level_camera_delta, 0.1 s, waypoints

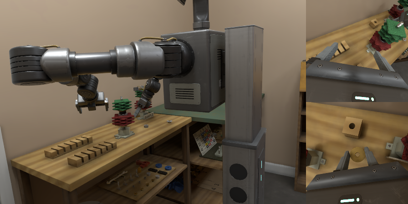R -128 350 1448, -55 83 9, 16 0 99, 45. L -293 230 1094, -15 62 77, 98 0 19, 110. Base. Camera 418, -1 19 98, 100 6 0

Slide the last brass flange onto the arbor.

R492423456499468496495 L500500499501499499500 B500500500
